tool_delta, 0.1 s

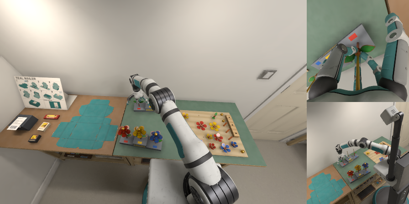R -133 792 671, 0 100 0, 2 0 100, 12, tips 0 -14 146, 93 -30 143, 8 12 146, -9 11 147, -93 -30 143. Base. Camera 894, 0 76 64, 100 0 0

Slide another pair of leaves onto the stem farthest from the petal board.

R500501506500500500488t500504498i501500500m499498499r502496498l499500500
